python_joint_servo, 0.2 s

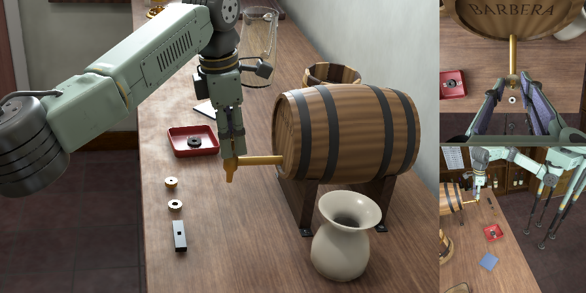R joints 61 106 -76 88 -82 96 46, 784 -148 146, 19 -6 -98, -29 -96 0, 30. Torso joints 580. Camera 387 -866 637, 39 76 -52, 90 -43 6
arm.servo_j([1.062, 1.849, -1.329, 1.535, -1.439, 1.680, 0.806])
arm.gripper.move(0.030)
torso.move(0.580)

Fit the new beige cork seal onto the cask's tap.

arm.servo_j([1.061, 1.849, -1.331, 1.535, -1.439, 1.681, 0.807])
arm.gripper.move(0.025)
